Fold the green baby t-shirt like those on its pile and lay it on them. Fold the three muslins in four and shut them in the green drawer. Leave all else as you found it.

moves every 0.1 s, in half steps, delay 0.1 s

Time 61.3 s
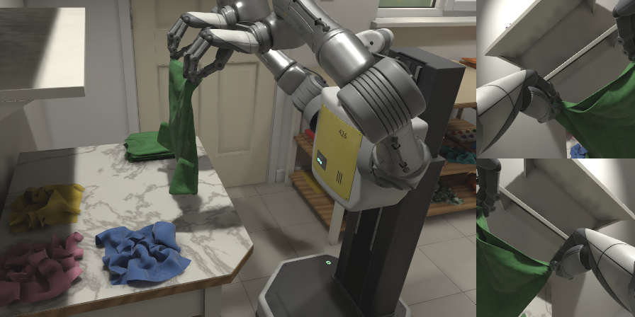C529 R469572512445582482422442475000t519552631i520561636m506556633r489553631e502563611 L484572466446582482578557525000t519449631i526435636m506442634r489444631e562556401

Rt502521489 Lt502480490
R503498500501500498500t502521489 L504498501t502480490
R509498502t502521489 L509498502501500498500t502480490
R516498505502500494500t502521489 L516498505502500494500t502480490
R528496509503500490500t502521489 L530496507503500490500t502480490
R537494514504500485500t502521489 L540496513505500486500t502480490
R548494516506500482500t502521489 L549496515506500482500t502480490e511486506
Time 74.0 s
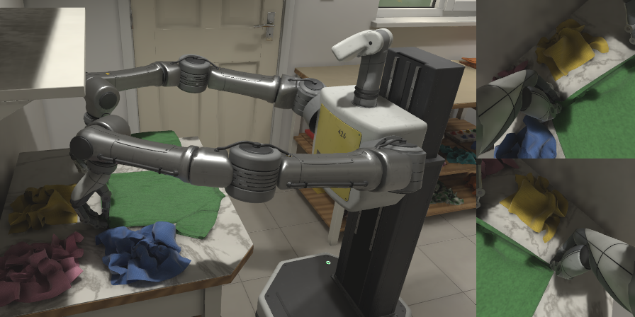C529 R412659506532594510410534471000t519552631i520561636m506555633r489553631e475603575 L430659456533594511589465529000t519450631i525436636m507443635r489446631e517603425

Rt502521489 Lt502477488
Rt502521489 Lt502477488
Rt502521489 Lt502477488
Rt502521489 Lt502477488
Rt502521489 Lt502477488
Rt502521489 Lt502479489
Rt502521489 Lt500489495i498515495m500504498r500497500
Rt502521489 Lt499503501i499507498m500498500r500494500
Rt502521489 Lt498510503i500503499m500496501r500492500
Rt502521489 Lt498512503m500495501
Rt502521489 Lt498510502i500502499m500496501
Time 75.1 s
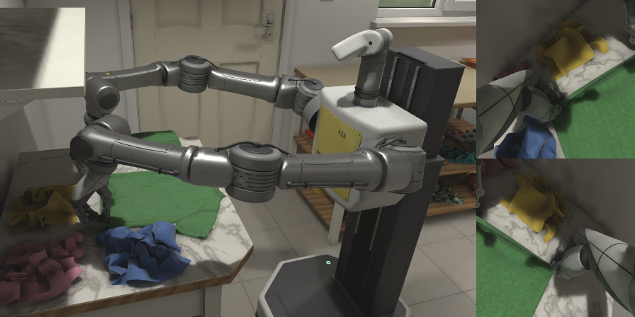C529 R412659506532594510410534471000t519552631i520561636m506555633r489553631e475603575 L430659456533594510589465529000t518453633i525437636m507441635r489441631e517603425

Rt502521489 L503498500t499506501i500499500m500497500r500498500
Rt502521489 Li500497500m500497500r500497500
Rt502521489 Lt500501500
Rt502521489 Lm500499500
Rt502521489 L501496498t500501500i500498500m500499500r500498500
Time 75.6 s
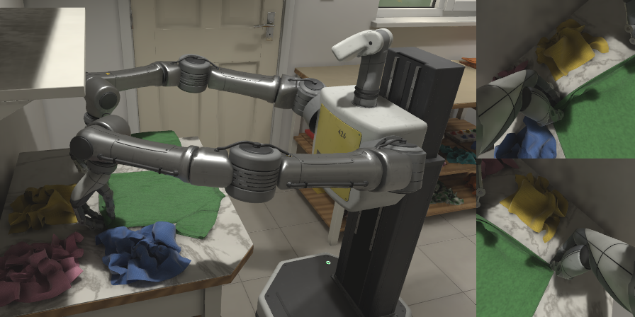C529 R412659506532594510410534471000t519552631i520561636m506555633r489553631e475603575 L430659456533594510589465529012t516464635i525436635m507435636r489435631e517603425

Rt502521489 Lt500503500i500497500m500497500r500497500
Rt502521489 Li500497500
Rt502521489
Rt502521489
Rt502521489
Rt502521489 Lt500502500i500498500m500498500r500498500
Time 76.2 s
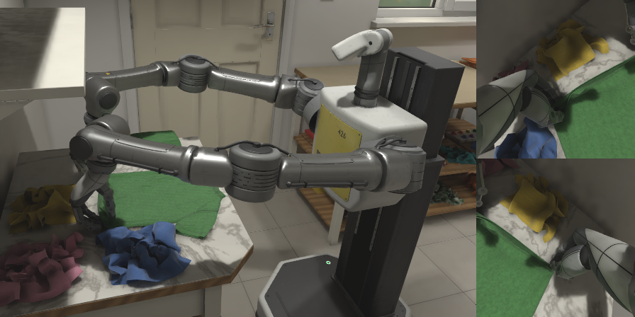C529 R412659506532594510410534471000t519552631i520561636m506555633r489553631e475603575 L430659455533594510589465529018t516467635i525433635m507432636r489432631e517603425

Rt502521489 L500496500500500503500t500503500i500497500m500497500r500497500
Rt502521489 L498488499498500506500t500501500i500498500m500499500r500498500
Rt502521489 L497474498497500508500t499504500i500496500m500496500r500496500
Rt502521489 L498462496497502510500t500501500i500499500m500499500r500498500
Rt502521489 L500456497497504513500t499505500i500496500m500495500r500495500
Rt502521489 L506454499496508515500t500501500i500499500m500499500r500499500
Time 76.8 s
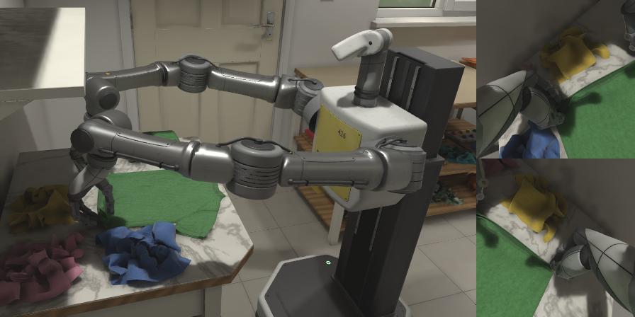C529 R412659506532594510410534471000t519552631i520561636m506555633r489553631e475603575 L428655455528596509591471529026t515470635i525428635m507428636r488428631e518601424

Rt502521489 L513452503496514515500t499504500i500496500m500496500r500497500
Rt502521489 L525450504497520513500t500501500i500499500m500499500r500499500
Rt502521489 L535448504499522514500t499504499i500496500m500496499r500496500
Rt502521489 L541448506499522514500t500501500i500499500m500499500r500499500
Rt502521489 L544450506499518512500t499504500i500496500m500496500r500496500
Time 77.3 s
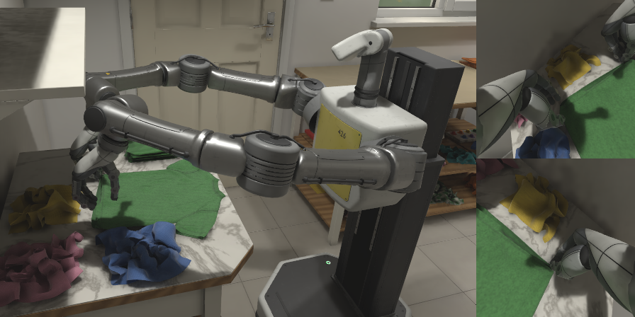C529 R412659506532594510410534471000t519552631i520561636m506555633r489553631e475603575 L431643456516599503597483517033t515474634i525425635m507425635r488424631e524593415

Rt502521489 L540458508498516509500t500502500i500498500m500499500r500499500
Rt502521489 L529470505498510506500t499504500i500496500m500496500r500496500
Rt502521489 L518484503500506503500
Rt502521489 L510492500
Rt502521489
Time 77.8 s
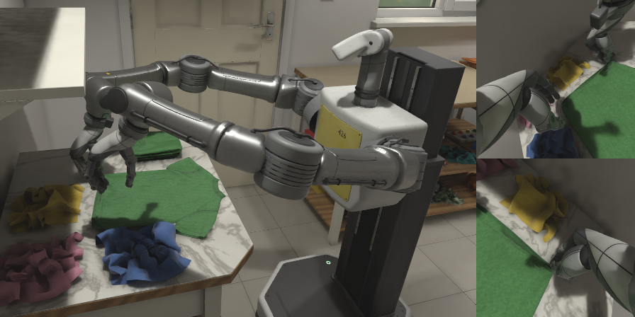C529 R412659506532594510410534471000t519552631i520561636m506555633r489553631e475603575 L439634457508600500600492505043t514479634i525420635m507419635r488419631e531588407

Rt502521489
Rt502521489
Rt502521489
Rt502521489
Rt502521489 L507498508500504500500
Rt502521489 L512498514499506502500
Rt502521489 L524498531500512503500
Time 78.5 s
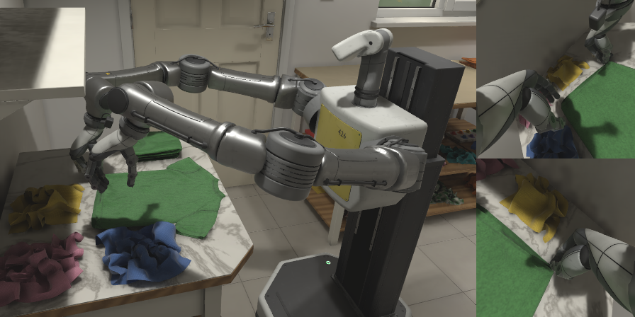C529 R412659506532594510410534471000t519552631i520561636m506555633r489553631e475603575 L440634457509600501600491504044t514479634i525419635m507419635r488419631e531588407

Rt502521489 L536498545500518503500m500501500r500501500
Rt502521489 L545500560502526504500
Rt502521489 L546502568502530504500
Rt502521489 L547504574502532504500
Rt502521489 L546504575501532506500t500499500i500501500
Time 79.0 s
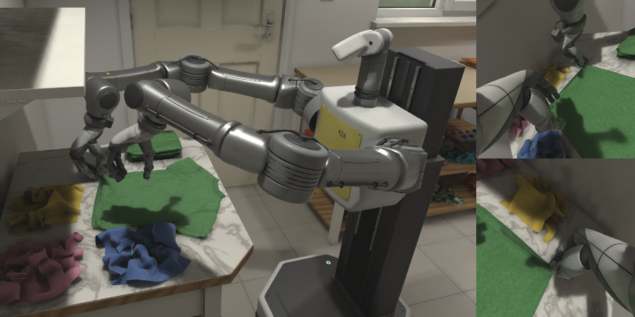C529 R412659506532594510410534471000t519552631i520561636m506555633r489553631e475603575 L448634469505600500599495486044t514479634i525419635m507420635r488419631e533588405

Rt502521489 L543504576501532506500
Rt502521489 L540506576502532504500
Rt502521489 L536508575503530502500
Rt502521489 L531508574502530504500
Rt502521489 L530512573500528503500e477514527
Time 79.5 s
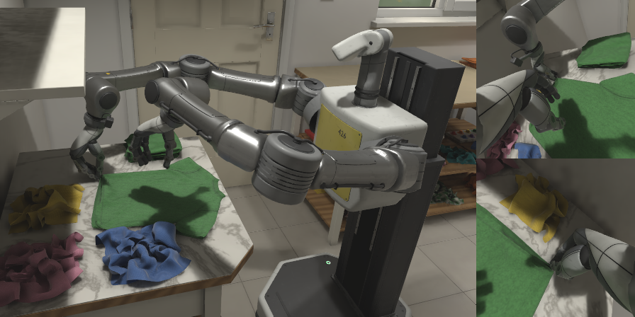C529 R412659506532594510410534471000t519552631i520561636m506555633r489553631e475603575 L458636489501600499591499459042t514479634i525420635m507420635r488419631e530591407

Rt502521489 L528518575500526500500e473514535
Rt502521489 L524524577501524498500e471520538
Rt502521489 L522530577501524498500
Rt502521489 L519534577502526501500
Rt502521489 L517536576502526501500
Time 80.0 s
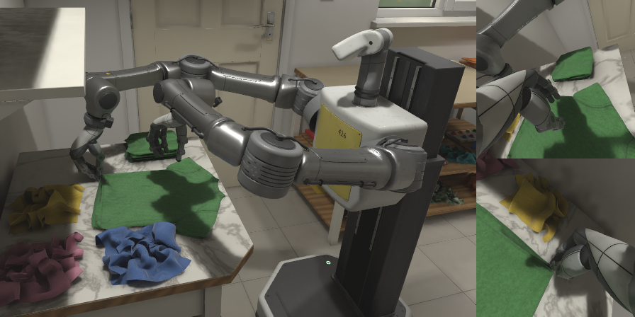C529 R412659506532594510410534471000t519552631i520561636m506555633r489553631e475603575 L465643511500600499577499437042t514479634i525420635m507420635r488419631e522595419

R503498500t502521489 L514536571500522500500
Rt502521489 L511532561500520500500
Rt502521489 L509524544502516501500
Rt502521489 L505516529502510501500
Rt502521489 L505508514
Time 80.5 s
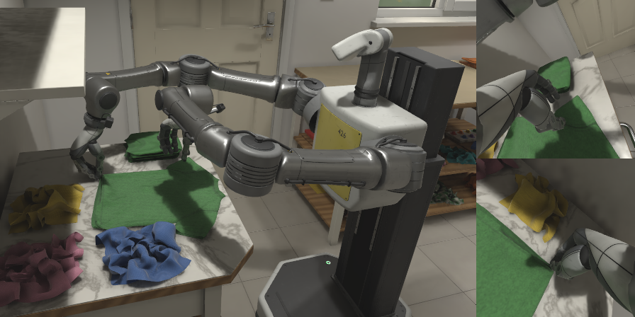C529 R412659506532594510410534471000t519552631i520561636m506555633r489553631e475603575 L467651526500600499565499424042t514479634i525420635m507420635r488419631e517601427

Rt502521489
Rt502521489 L503498500
Rt502521489
Rt502521489
Rt502521489
Rt502521489
Rt502521489 L503508500
Rt502521489 L503520502
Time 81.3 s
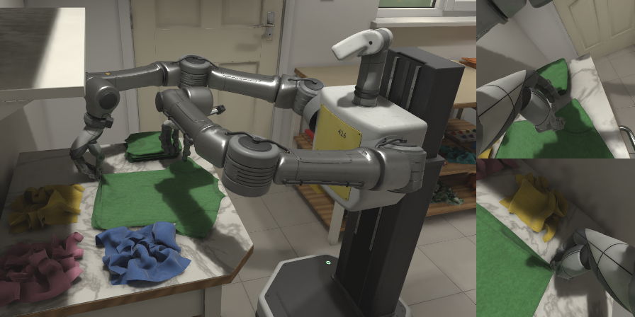C529 R412659506532594510410534471000t519552631i520561636m506555633r489553631e475603575 L467652528500600500564500423042t514479634i525420635m507420635r488419631e516602429

Rt502521489 L506530505
Rt502521489 L505530506
Rt502521489 L505520504
Rt502521489
Rt502521489
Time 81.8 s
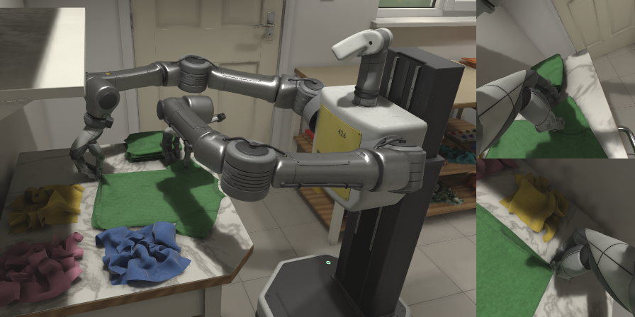C529 R412659506532594510410534471000t519552631i520561636m506555633r489553631e475603575 L468658529500600500564500423042t514479634i525420635m507420635r488419631e515605430

Rt502521489
Rt502521489
Rt502521489 L501500498
Rt502521489 L501502498
Rt502521489 L503504500
Rt502521489 L503504500
Rt502521489 L503504500
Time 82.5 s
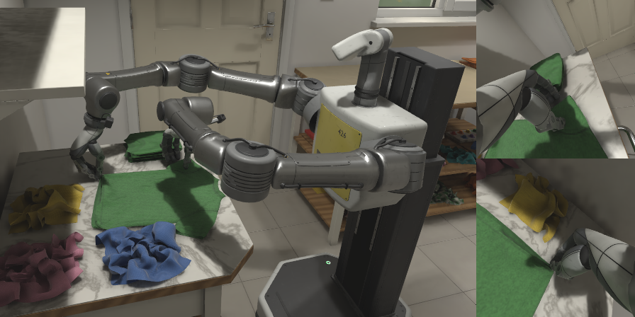C529 R412659506532594510410534471000t519552631i520561636m506555633r489553631e475603575 L468659529500600500564500423042t514479634i525420635m507420635r488419631e515606429

Rt502521489 L503504500
Rt502521489 L503504500
Rt502521489 L503504500
Rt502521489
Rt502521489 L501502498t500498500i500501500m500501500r500501500
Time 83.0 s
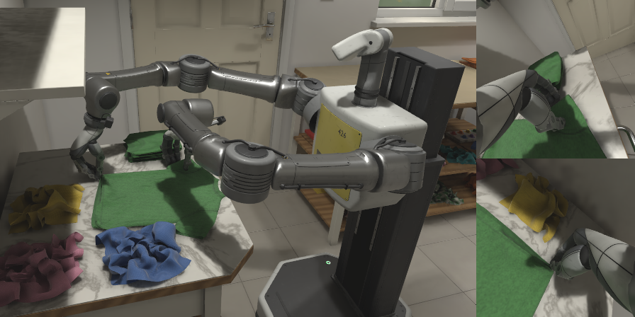C529 R412659506532594510410534471000t519552631i520561636m506555633r489553631e475603575 L468661529500600500564500423042t514479634i525420635m507420635r488419631e515607430

Rt502521489 Lt501495500i500504500m500505500r500505500
Rt502521489 Li500505500
Rt502521489 L503500500t501493499i500503500m500501500r500506500
Rt502521489 Lt500498500m500501500r500501500
Rt502521489 L503502500t500497499i500501500m500501500r500502500
Rt502521489 Lt500494498i500504499m500503499r500504500
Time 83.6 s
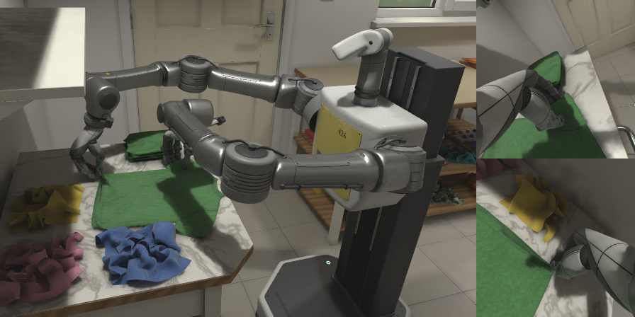C529 R412659506532594510410534471000t519552631i520561636m506555633r489553631e475603575 L468661529500600499564500423033t515474634i525425635m507424635r488425631e515607430

Rt502521489 Lt500493498m500503499r500505500
Rt502521489 L503502500t500495499
Rt502521489 Lt500498500
Rt502521489 L503502500r500501500
Rt502521489 Lt499500501i500499501
Rt502521489 Lt499501501m500500501
Rt502521489 Lt499502501r500501500
Rt502521489 Lt499500500i500501500m500501500r500502500
Rt502521489 Lt500493499i499505499m500504499
Rt502521489 Lt501485496i499510498m500506499
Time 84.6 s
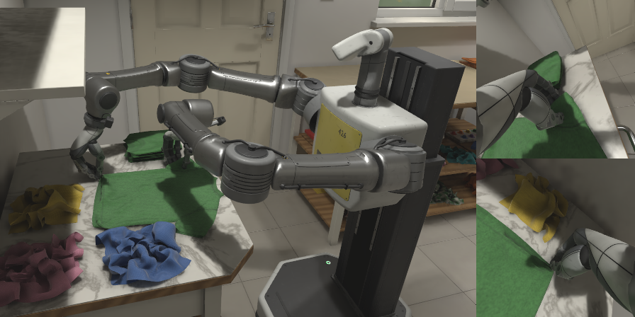C529 R412659506532594510410534471000t519552631i520561636m506555633r489553631e475603575 L468661529500600499564500423025t515469633i525428635m507428635r489431631e515607430

Rt502521489 Lt502480494i499511497m500506498r500501500
Rt502521489 L501500498t501483494i499510497m500506498r500502500
Rt502521489 L501500498t501482493i499511496m499507498r500503500
Rt502521489 Lt501483493i499511496r500503500
Rt502521489 L504502498t501482493i499512496m500506499r500503500
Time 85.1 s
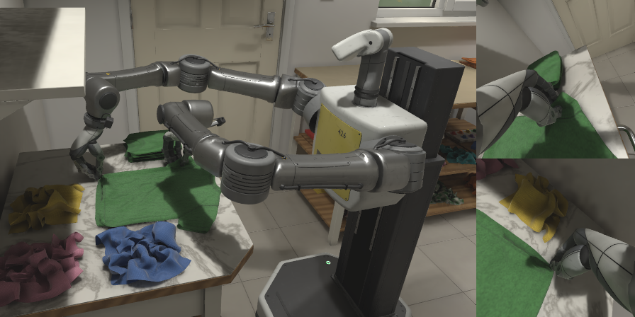C529 R412659506532594510410534471000t519552631i520561636m506555633r489553631e475603575 L468661529500600499564500423002t518454630i524437633m506435633r489434631e515607430

Rt502521489 Lt501483493r500503500
Rt502521489 Lt501485493i499512496m500506498r500503500
Rt502521489 L503504500t501484493i498513496m500507498r500503500
Rt502521489 Lt501481491i498515495m499508497
Rt502521489 Lt501480491i498515495
Rt502521489 Lt502479490i498516494m500508497r500502500
Rt502521489 Lt502479490m500508497
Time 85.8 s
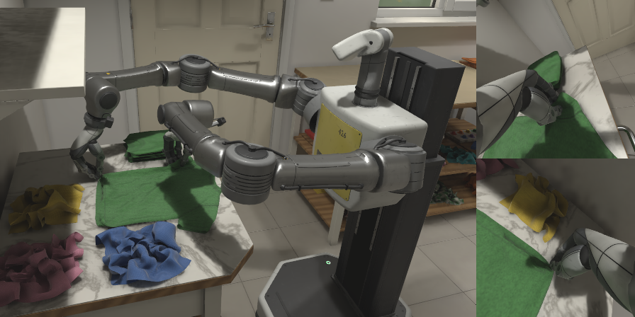C529 R412659506532594510410534471000t519552631i520561636m506555633r489553631e475603575 L468661529500600500564500423001t518454631i524437634m506437634r489440632e515607429

Rt502521489 Lt502478490
Rt502521489 Lt502478490i499516494m499508497
Rt502521489 Lt502478490r500501500
Rt502521489 Lt502478490i498517494m500509497
R503496500t502521489 L503502500t502477489m500509496
R503492500t502521489 L504498498t502477489r500501500
R502486497502500501500t502521489 L502492494t502476489i498517493m500509496r500502500
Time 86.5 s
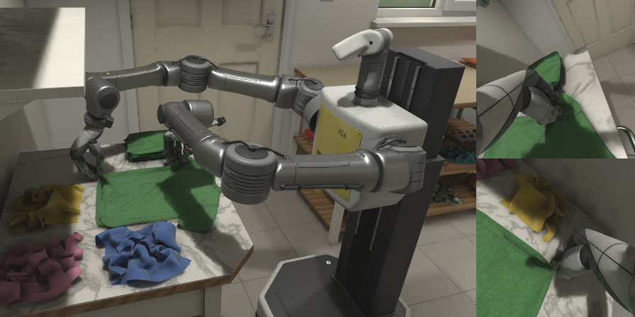C529 R412659506532594510410534471000t519552631i520561636m506555633r489553631e475603575 L468661529500600500564500423000t518454632i524438635m506438635r489441632e515607429

R504482495500500503500t502521489 L503484492500498500500t502476489
R506480492499500504500t502521489 L504476491t502476488
R506478492499500504500t502521489 L506472489500498500500t502476488i499518492m499510496
R507480488499500504500t502521489 L507474485t502476489
R507482485499500504500t502521489 L508476483t502476489
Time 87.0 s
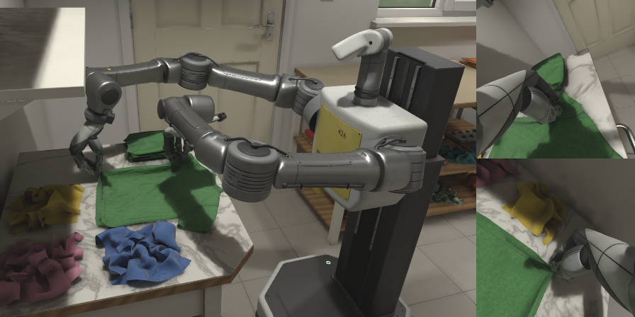C529 R412655505530595510410531471000t519552631i520561636m506555633r489553631e475601575 L468657527500600500565500424000t518454632i525438635m506438635r489443632e516605428

R508484483499500504500t502521489 L507478480t502475488r500501499
R508486483499500504500t502521489 L507480478t503475488i496518493
R509488482499500504500t502521489 L508484476t503475488
R509490482499500504500t502521489 L508486476t503475488r500501500
R509490479499500504500t502521489 L509486474t503474487m500510495
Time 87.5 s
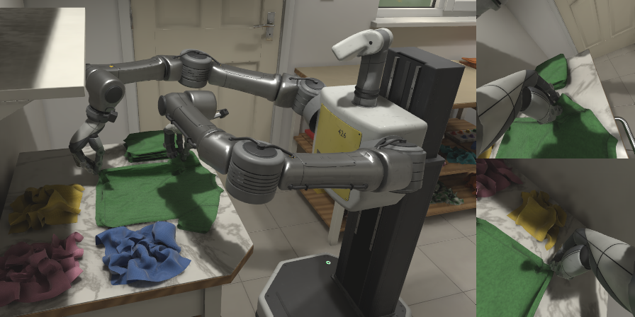C529 R413652500526596509408528471000t519552631i520561636m506555633r489553631e475599574 L470652522500600500565500424000t518455632i525439635m505439635r489444631e518602423

R507492480498500503500t502521489 L509488474t503474487i497518492
R509494479498500503500t502521489 L508490473t503474487
R510496480499500504500t502521489 L509494474t503474487
R509498479499500504500t502521489 L511496473t503474487
R509500479499500504500t502521489 L511498473t503474487
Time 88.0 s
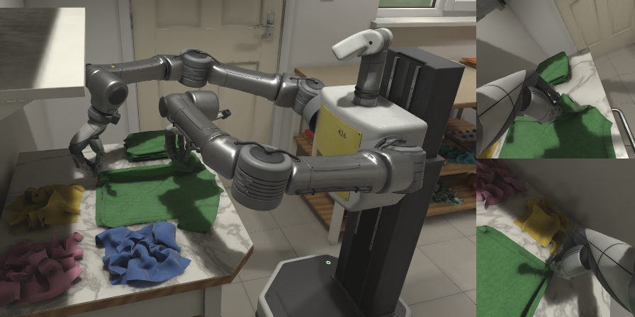C529 R415651495523597508407524470000t519552631i520561636m506555633r489553631e476598571 L472650515500600500565500424000t518455632i526439635m506439635r489444631e522602416

R509502479499500504500t502521489 L509500472t503474487
R509502479499500504500t502521489 L508500473t503474487
R509502479499500504500t502521489 L509502474t503474487
R510506480498500503500t502521489 L509506474t503474487
R509510482496500505500t502521489 L509510474t503474487
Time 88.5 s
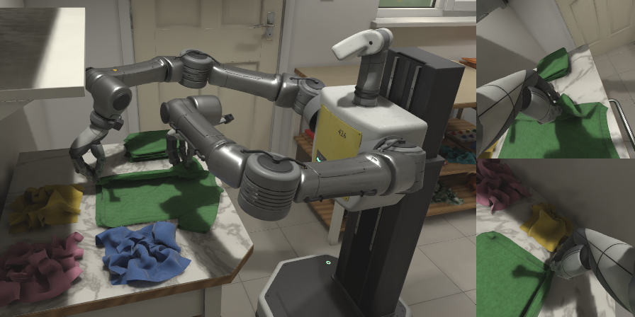C529 R416652490519598507407521470000t519552631i520561636m506555633r489553631e476598569 L473651509500600500565500424000t518455632i526439635m506439635r489444631e524603411

R508512483498500506500t502521489 L507512478t503474487
R505514486499500504500t502521489 L506516482t503474487
R507516488499500504500t502521489 L507520485498500499500t503474487
R506516492499500504500t502521489 L506520489t503474487
R505514496499500504500t502521489 L505518494t503474487
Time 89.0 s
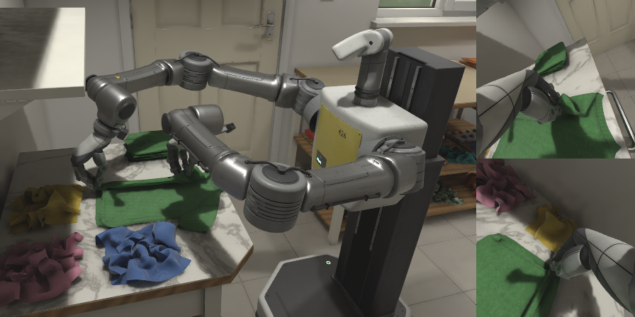C529 R417656486516599505406516470000t519552631i520561636m506555633r489553631e475599568 L475655504500600499565499424000t518455632i526439635m506439635r489444631e527605407

R503510500498500503500t502521489 L502512497t503474487
R503506500t502521489 L501508498t503474487
Rt502521489 Lt503474487
Rt502521489 L503500500t503474487
R503498500t502521489 Lt503474487
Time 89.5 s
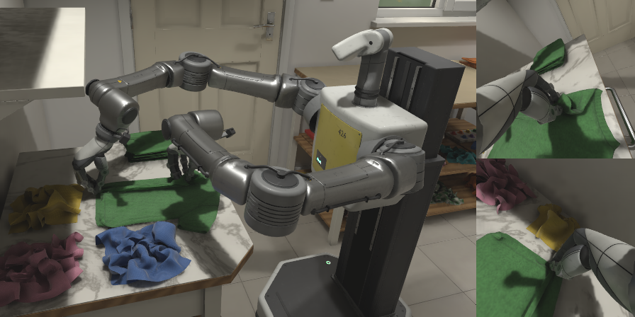C529 R417658485514599504406515470000t519552631i520561636m506555633r489553631e475600569 L475658503500600499565499424000t518455632i526439635m506439635r489444631e527607406

Rt502521489 Lt503474487
Rt502521489 Lt503474487
Rt502521489 Lt503474487
Rt502521489 Lt503474487
Rt502521489 Lt503474487
Rt502521489 Lt503474487
Rt502521489 Lt503474487
Rt502521489 Lt503474487
Rt502521489 L503500502t503474487
Rt502521489 Lt503474487
Rt502521489 L502498501t503474487
Rt502521489 Lt503474487
Rt502521489 Lt503474487
Rt502521489 Lt503474487
Rt502521489 Lt503474487
R502496501t502521489 L502496504t503474487
R500496503t502521489 L500492510t503474487
R500494507t502521489 L497488518t503474487
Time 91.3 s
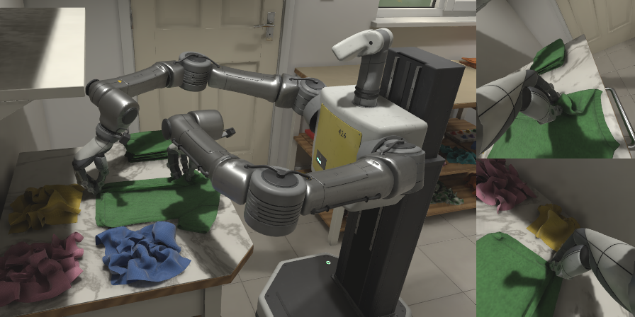C529 R417658486514599504406515470000t519552631i520561636m506555633r489553631e475600569 L475657504500600499565499424000t518455632i526439635m506439635r489444631e526607407

R500496510t502521489 L495490524t503474487
R499498512t502521489 L494494528t503474487
R499500512t502521489 L495500526502500501500t503474487
R498500509t502521489 L497502518t503474487
R501498506t502521489 L500502510t503474487
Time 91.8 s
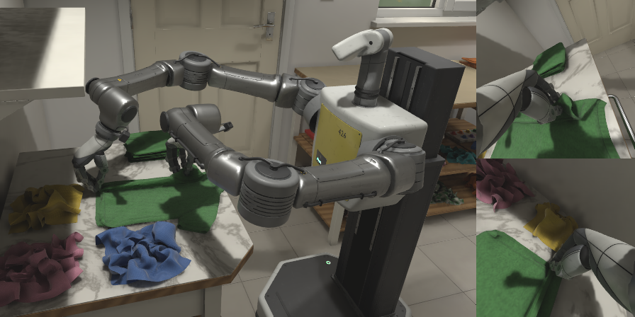C529 R416658488514599504406515470000t519552631i520561636m506555633r489553631e475600570 L473656509500600500565499424000t518455632i526439635m506439635r489444631e524606411

Rt502521489 Lt503474487
Rt502521489 L502498501t503474487
R503498500t502521489 Lt503474487
Rt502521489 Lt503474487
Rt502521489 Lt503474487
Rt502521489 Lt503474487
Rt502521489 Lt503474487
Rt502521489 Lt503474487
Rt502521489 Lt503475488
Rt502521489 Lt501484493i497512495m501507497r500498500
Rt502521489 L504498498t499499500i498503499m501501499r500494500
Rt502521489 L504498495t498508502i499497500m501497500r500491500
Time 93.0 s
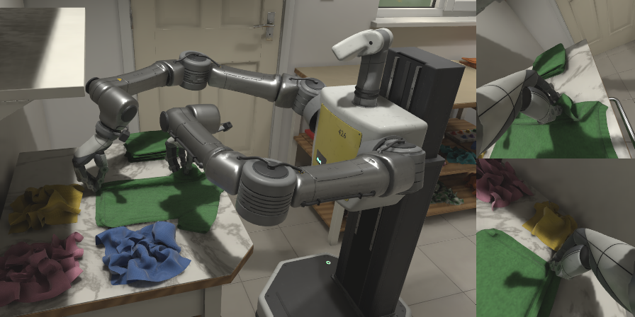C529 R416658489514599504406515470000t519552631i520561636m506555633r489553631e475600571 L472657511500600500565500424000t518455632i526439635m506439635r489444631e523606412

Rt502521489 L505498494i500498500m500498500r500494500
Rt502521489 L505498494t498511501i500494500m500494500r500494500
Rt502521489 L505498494t499504500i500498500m500498500r500499500
Rt502521489 L504498491t499504500i500496500m500496500r500496500
Rt502521489 L506498489t500501500i500498500m500499500r500498500
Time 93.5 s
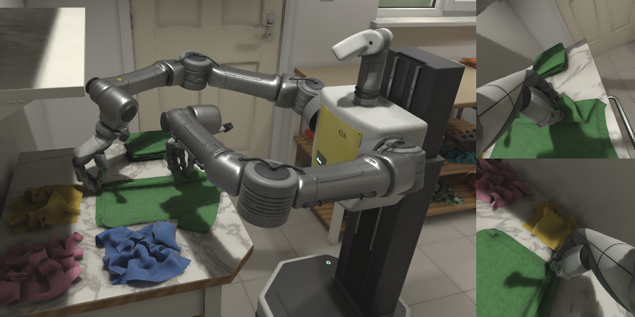C529 R416658489514599504406515470000t519552631i520561636m506555633r489553631e475600571 L473657509500600500565500424016t516466634i525434635m507434635r489434631e524606411

Rt502521489 L506498489t499504500i500495500m500495500r500494500
Rt502521489 L507498488t500502500i500498500m500498500r500498500
Rt502521489 L507496485500498500500t499504500i500496500m500495500r500495500
Rt502521489 L507496480t500502500i500498500m500498500r500498500
Rt502521489 L511496476500498500500t499505500i500495500m500495500r500495500
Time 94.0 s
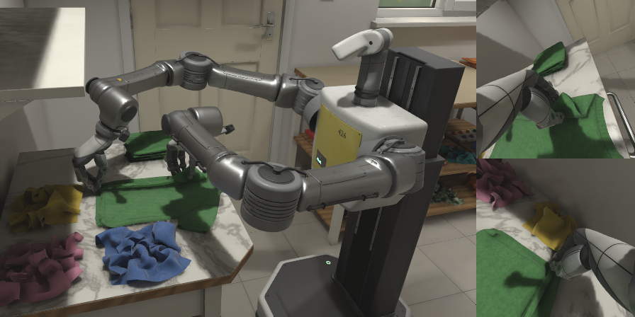C529 R416658489514599504406515470000t519552631i520561636m506555633r489553631e475600571 L474656506500600500566500424023t515469634i525430635m507430635r488429631e525607408

Rt502521489 L512498471t500502500i500498500m500499500r500499500
Rt502521489 L512496469500498500500t499504500i500496500m500496500r500496500
Rt502521489 L513496467500496500500t500502500i500499500m500499500r500499500
Rt502521489 L515494461t499505500i500496500m500495500r500495500e525490471
Rt502521489 L517492458498496499500t500502500i500499500m500499500r500499500e527492468
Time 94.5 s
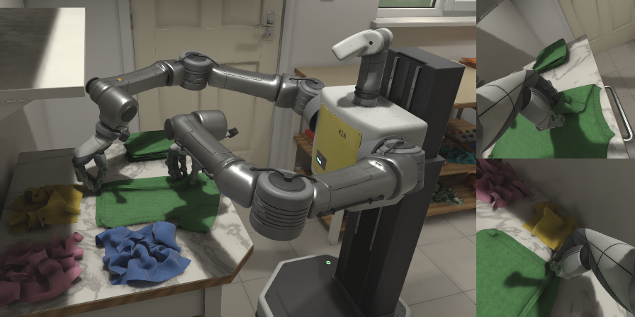C529 R416658489514599504406515470000t519552631i520561636m506555633r489553631e475600571 L476656499500600500567500426033t515473634i525425635m507425635r488424631e530606402

Rt502521489 L514488458500494500500t499504500i500495500m500496500r500496500
Rt502521489 L513488460500494500500t499503500m500497500r500497500
Rt502521489 L511484463500492500500
Rt502521489 L510478467498490499500
Rt502521489 L507472470498490499500t500501500
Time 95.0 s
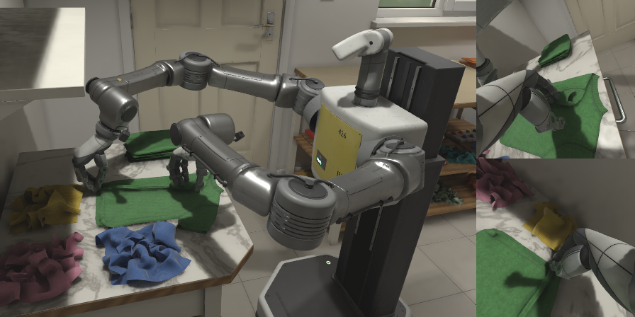C529 R416658488514599504406515470000t519552631i519561636m506555633r489553631e475600571 L480653488500600500571500429042t514478634i525420635m507420635r488419631e537604394

Rt502521489 L505466471500490500500
Rt502521489 L503462472500490500500
Rt502521489 L502458474500490500500
Rt502521489 L501458478500492500500
Rt502521489 L501462483500492500500
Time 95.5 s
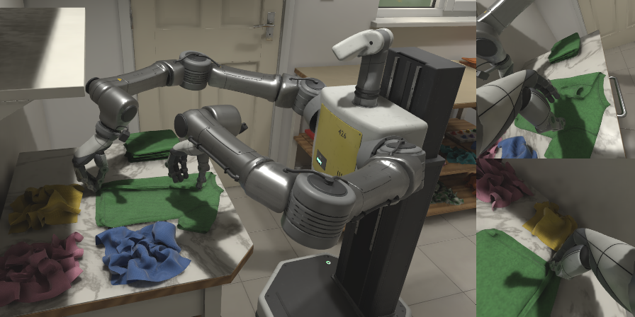C529 R416658488514599504406515470000t519552631i519561636m506555633r489553631e475600571 L480645481500600500577500436043t514479634i525420635m507420635r488419631e543599390

Rt502521489 L500474490
Rt502521489 L499484494
Rt502521489 L500492497
Rt502521489 L500496500500498500500
Rt502521489 L502498501
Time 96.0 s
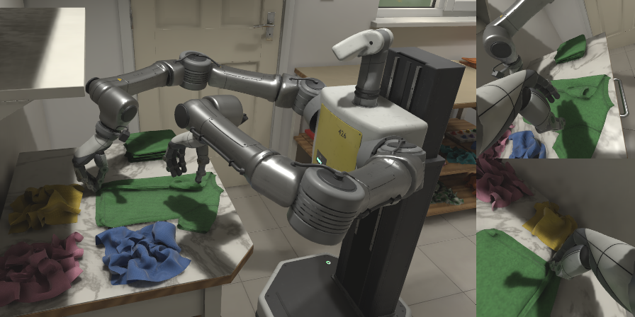C529 R416658488514599504406515470000t519552631i519561636m506555633r489553631e475600571 L480639478500600500579500439043t514479634i525420635m507420635r488419631e545596389

Rt502521489
Rt502521489
Rt502521489
Rt502521489
Rt502521489
Rt502521489 L500498507
Rt502521489 L495498516t500498500i500501500m500502500r500502500
Rt502521489 L488502529t500496500m500501500
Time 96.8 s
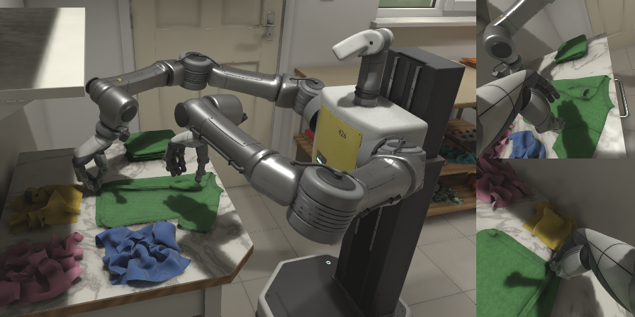C529 R416658488514599504406515470000t519552631i520561636m506555633r489553631e475600571 L480639479500600500580500440043t514479634i525420635m507420635r488419631e544596389

Rt502521489 L481504541t501491499i500504500m500502500r500504500
Rt502521489 L477508550t500498500i500502500m500502500r500502500
Rt502521489 L476514555499500502500t500498500m500501500r500503500e458500546
Rt502521489 L477520550t500492498i500505499m500504499r500503500e463500542
Rt502521489 L480522545t500499500i500502500m500503500
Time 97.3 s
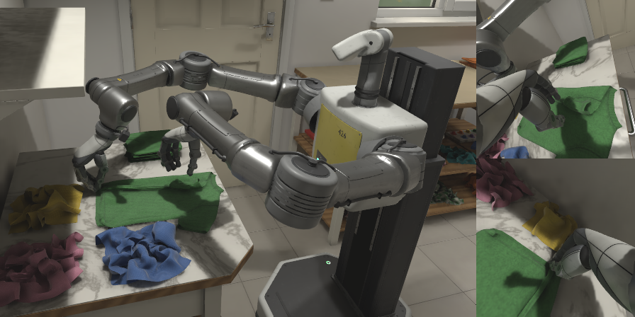C529 R416658489514599504406515470000t519552631i519561636m506555633r489553631e475600571 L473642491500600500580500440033t515472634i525423635m507423635r488424631e534595400

Rt502521489 L482526539t500498500i500504500m500505500r500503500
Rt502521489 L486530535t499503501i500499501m500499501
Rt502521489 L488536529t500493498i500504499m500501499r500502500
Rt502521489 L492542524t500500501i500502500m500502500
Rt502521489 L498546516t500497500i500503500
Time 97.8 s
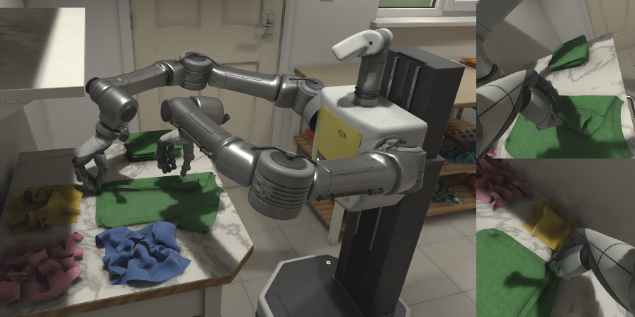C529 R416658489514599504406515470000t519552631i519561636m506555633r489553631e475600571 L469650499500600500580500440026t516468633i525427635m507426635r488427631e529598406

Rt502521489 L500542507t500492498i499505499m500504499
Rt502521489 L502530501t500501500i500499500m499500500
Rt502521489 L503520500t499504501i500499501
Rt502521489 Lm500499501
Rt502521489
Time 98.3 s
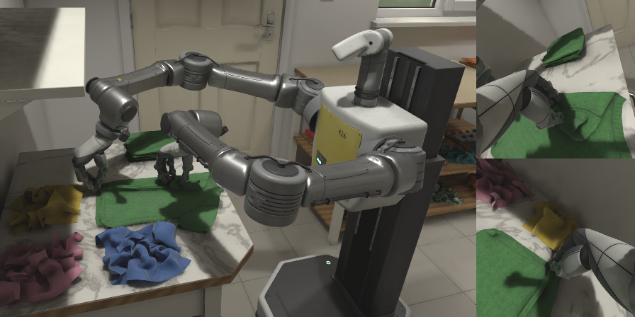C529 R416658489514599504406515470000t519552631i519561636m506555633r489553631e475600571 L469659500500600500580500440025t515469634i525428636m506428635r488428631e527603407

Rt502521489
Rt502521489
Rt502521489
Rt502521489
Rt502521489 Lt500499500i500501500m500501500r500501500
Rt502521489
Rt502521489 Lt500498500i500503500m500502500
Rt502521489 Lt500497499i500503499r500504500
Rt502521489 L501500498t501492498i500505498m500502499r500507500
Rt502521489 Lt501488497i500507498m500503499r500507500
Rt502521489 Lt501491498
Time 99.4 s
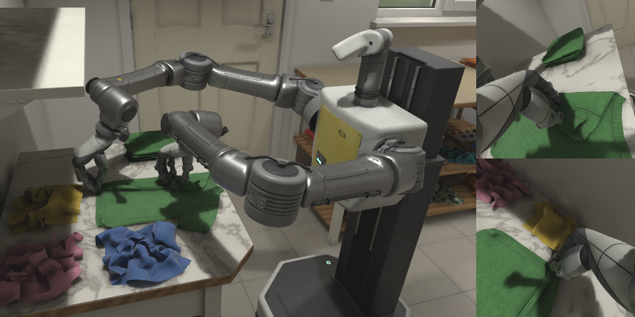C529 R416658489514599504406515470000t519552631i519561636m506555633r489553631e475600571 L469659500500600500580500440016t516464633i525434634m506431635r489433631e527603407

Rt502521489 Lt500493498i499504499m500502499
Rt502521489 Lt500488496i499507498m500504499r500501500
Rt502521489 Lt501484494i499509497m500506498r500501500
Rt502521489 Lt501481492i499511496m500507498r500502500
Rt502521489 Lt501481491i498513495m500506498r500502500
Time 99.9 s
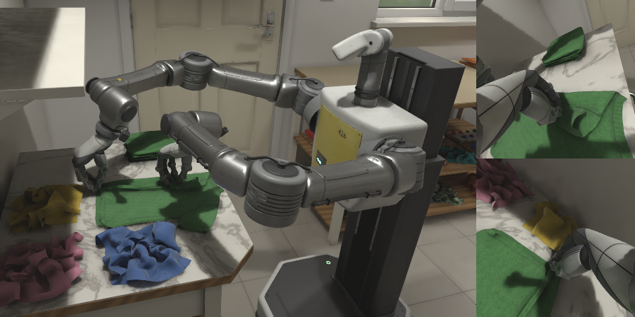C529 R416658489514599504406515470000t519552631i519561636m506555633r489553631e475600571 L469659500500600500580500440000t518453630i524439634m506437633r489437631e527603407

Rt502521489 Lt501481491i498514495m500505499r500503500
Rt502521489 Lt501482491
Rt502521489 Lt501481491i498516494m499504499r500503500
Rt502521489 Lt501481491i497516494m499505499
Rt502521489 Lt501481491r500502500
Rt502521489 Lt501481491i496517493m500505498r500502500
Rt502521489 Lt501480491m500505498r500502500
